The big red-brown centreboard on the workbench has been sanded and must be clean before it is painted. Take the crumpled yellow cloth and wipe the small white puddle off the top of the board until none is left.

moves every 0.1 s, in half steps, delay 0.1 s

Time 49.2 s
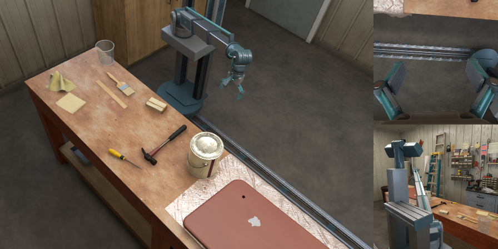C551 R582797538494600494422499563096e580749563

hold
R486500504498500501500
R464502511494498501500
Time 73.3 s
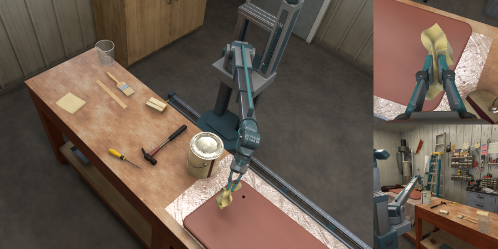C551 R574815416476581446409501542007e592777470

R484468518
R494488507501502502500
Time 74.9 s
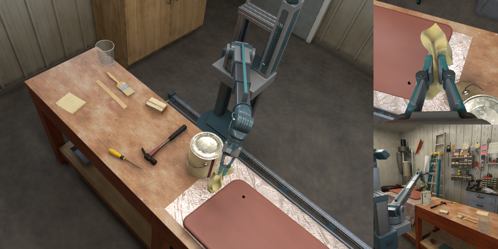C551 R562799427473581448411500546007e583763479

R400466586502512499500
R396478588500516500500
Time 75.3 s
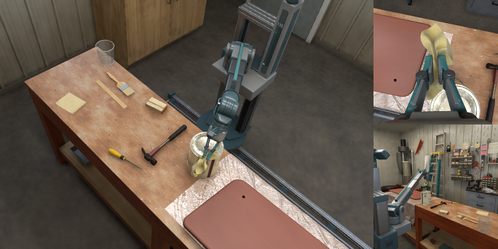C551 R544793442470581450415500552007e570757491

R393498591502518499500
R393500591502520499500
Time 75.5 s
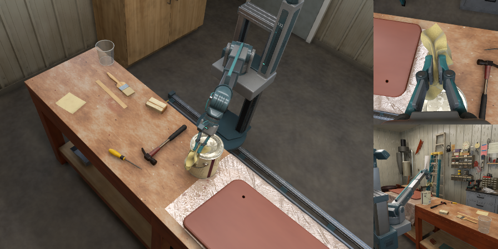C551 R537793448468582452417500556007e563756497

R393502591502520499500
R393504591502520499500
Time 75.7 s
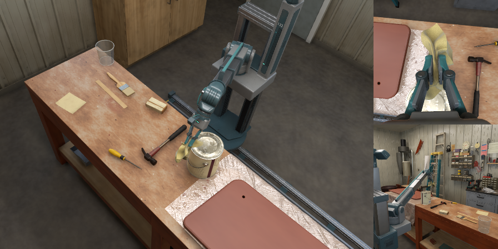C551 R525793458465582455421501561007e556756504

R393508591500518500500
R395510590500518500500
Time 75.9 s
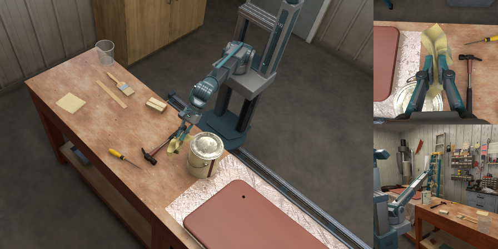C551 R516793466463582457425501566007e549756510

R395514590500520500500
R394514588502520499500
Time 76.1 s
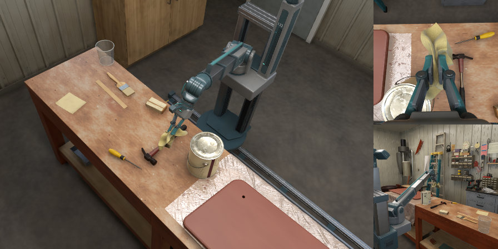C551 R507794474461582459428501570007e542757516

R395518590503520501500
R395520590501520502500
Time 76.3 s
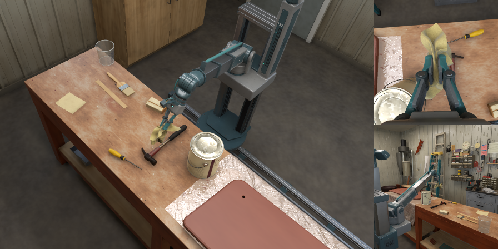C551 R498796482459583461432501574007e535758522

R395522590501520502500
R395522590500520500500
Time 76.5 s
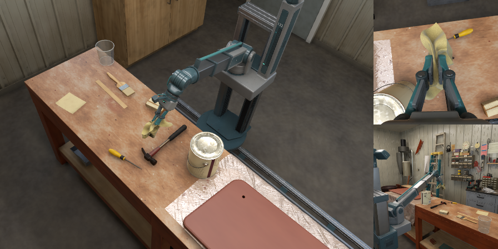C551 R488798490456582464437500578007e528760528

R394524588500520500500
R395524590500520500500
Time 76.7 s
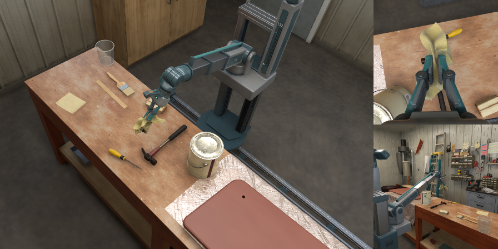C551 R479800497455583467441501581007e521762533

R397524589500520500500
R397524589500518500500
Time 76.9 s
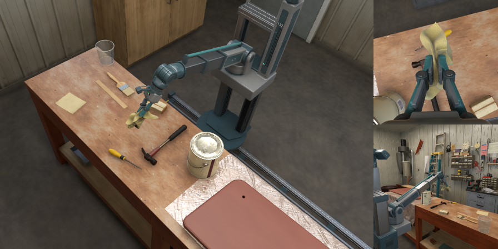C551 R470802505453583469446501584007e514764539

R397524589501518502500
R395524590501520502500
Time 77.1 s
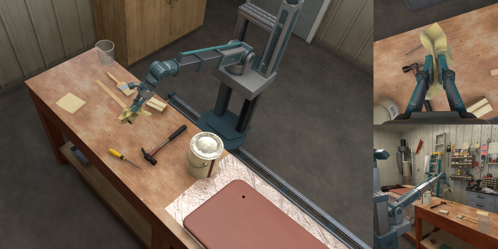C551 R461804513451583472451501587007e507765544

R395524590501520502500
R394522588500520500500
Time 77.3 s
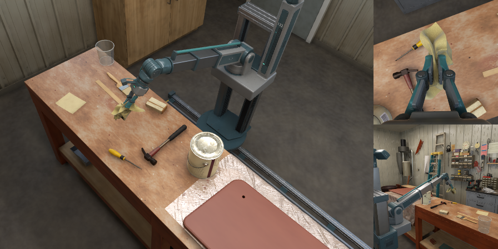C551 R452806521449582475456501590007e500767550

R395524590500518500500
R397524589501518502500
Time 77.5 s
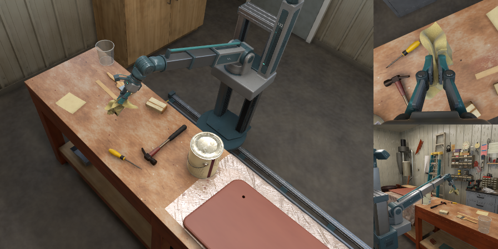C551 R442808529448582477461501592007e492769555

R397524589501518502500
R397522589501518502500
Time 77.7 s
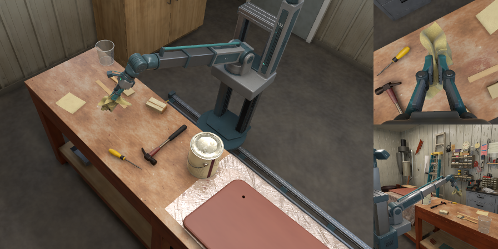C551 R433810536447582480466501594007e485771561

R395524590501518502500
R395524590499518503500
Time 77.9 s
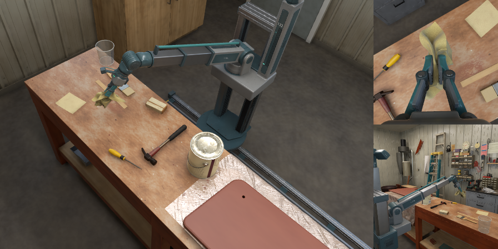C551 R424812544446582483471500596007e477773566

R395524590500518504500
R397524589500518504500
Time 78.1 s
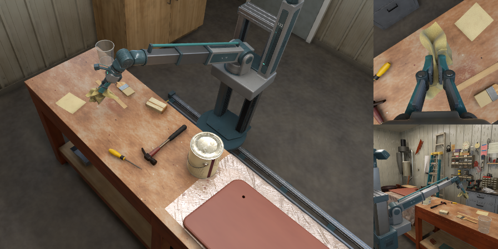C551 R415814552444582486476501597007e469775571

R397524589501516502500
R396524588501516502500
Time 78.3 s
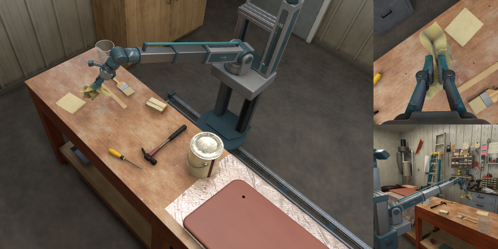C551 R406816560443581489481500598007e462777576

R395524590501516502500
R395524590499518503500
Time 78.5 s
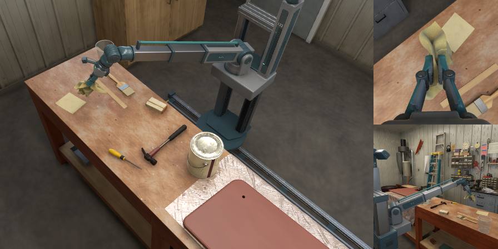C551 R397819568442581491485500599007e454779582

R397524589499518503500
R397526589499518503500
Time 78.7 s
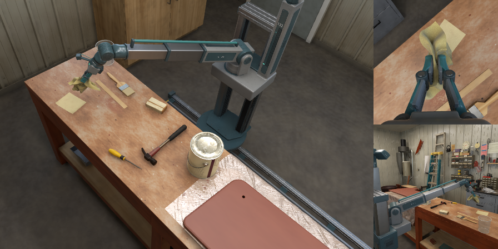C551 R388821576441581494491501600007e446781587

R397526589501516502500
R397526589501514502500
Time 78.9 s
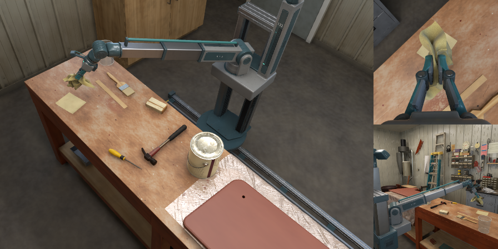C551 R379823583440580497496501600007e437783592

R397530589501512502500
R398536587502512504500
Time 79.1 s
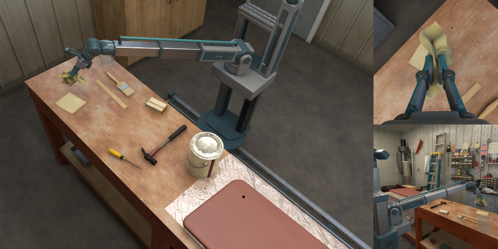C551 R369825591440580499500501600007e429785598

R400540586500510504500
R403548584500510504500
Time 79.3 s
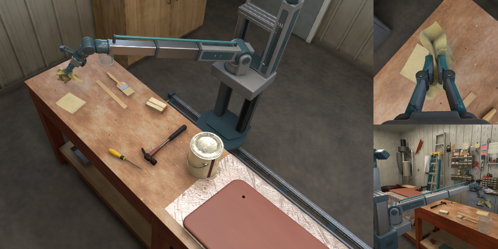C551 R360829599439579502503500600007e421787603

R411566577501508502500
R421586566501508502500
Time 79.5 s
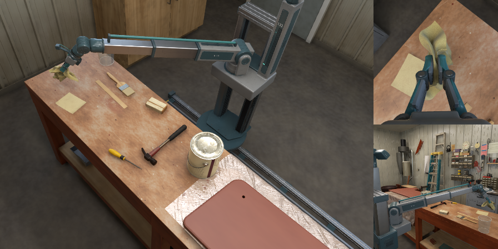C551 R354832604439579503505501600007e413791609

R438606553501506502500
R453620542
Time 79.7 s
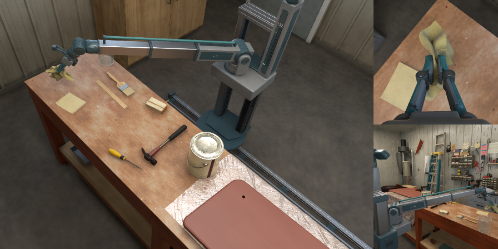C551 R345841612439579505508500600007e406797613

R469624528
R478620520501502502500
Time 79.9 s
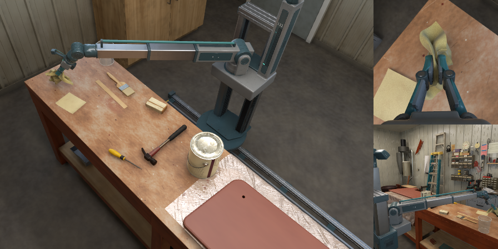C551 R341851615438578505509500600007e402807617

R486602513
R491578508500502500500
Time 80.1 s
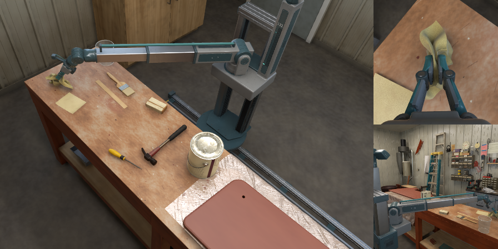C551 R339862617438578506509500600007e400816618

R495546504
hold
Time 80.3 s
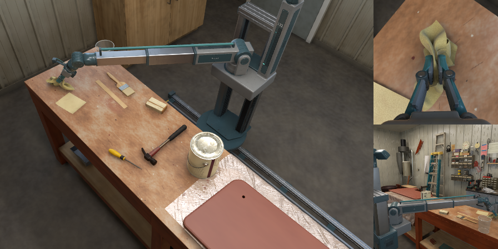C551 R339867617438578506509500600007e399823619

hold
hold
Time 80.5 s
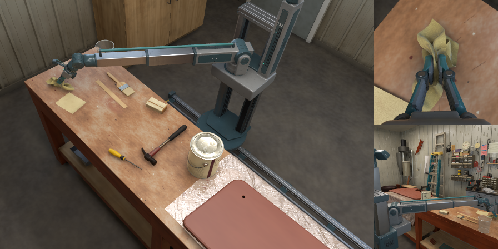C551 R339870618438578506510500600007e398826619

hold
R500500500500500500527
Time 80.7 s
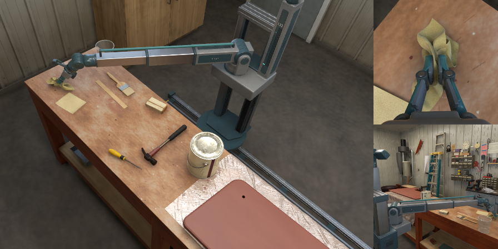C551 R339870618438578506510500600007e398826619

hold
hold
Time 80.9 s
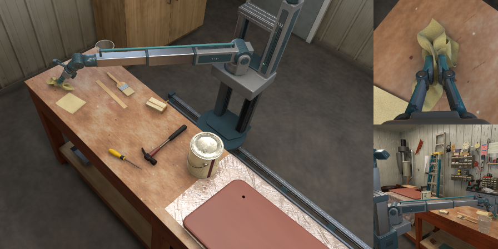C551 R339870618438578506510500600008e398826619

hold
hold
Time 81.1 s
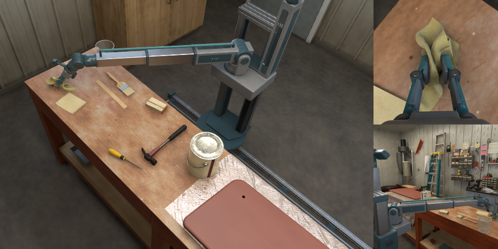C551 R339870618438578506510500600020e398826619

hold
R502498499
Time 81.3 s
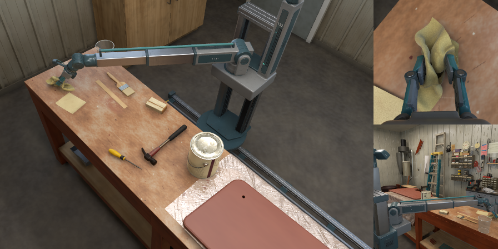C551 R339870618438578506510500600034e398826619

R510486498500502500500
R521470498500502500507
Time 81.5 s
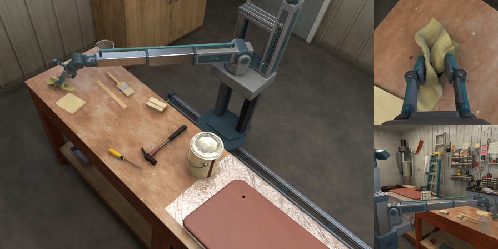C551 R339870618438578506510500600034e398826619

R537450495
R548434495500500500528
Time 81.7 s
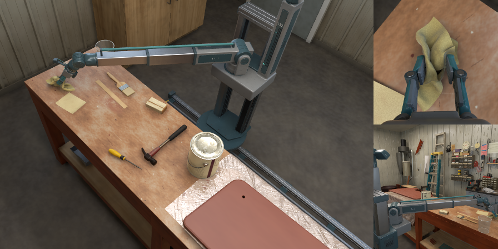C551 R341867617438578506510500599034e400824619

R550420496
R546408496500500500540
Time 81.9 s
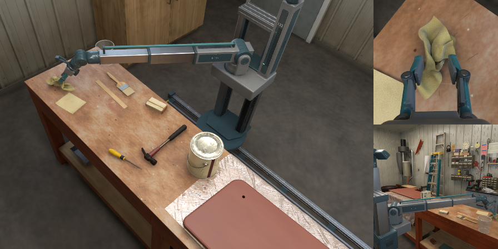C551 R344863617438578506510500599042e404819618

R540402496500500500530
R533406497500500500528
